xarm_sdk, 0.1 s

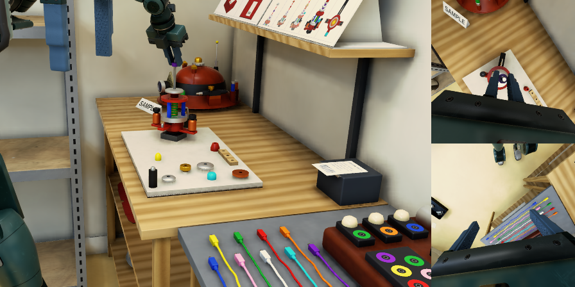R 381 -169 1176, 0 0 -100, 0 100 0, 110. L 249 714 1023, 13 48 -86, 96 -27 0, 18. Base. Camera 659 -739 1273, -18 93 -32, 98 20 4
right.set_servo_cartesian([380.9, -169.0, 1176.2, 180.0, 0.0, 180.0])
right.set_gripper_position(850)
left.set_servo_cartesian([248.8, 713.7, 1022.8, -179.9, -30.2, 74.3])
left.set_gripper_position(142)
base.move(0.0, 0.0, 0.0)

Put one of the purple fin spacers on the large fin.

right.set_servo_cartesian([381.0, -168.8, 1176.1, 180.0, 0.0, 180.0])
left.set_servo_cartesian([248.8, 713.7, 979.8, -179.9, -30.2, 74.3])
left.set_gripper_position(64)
base.move(-0.1, 0.1, 0.0)
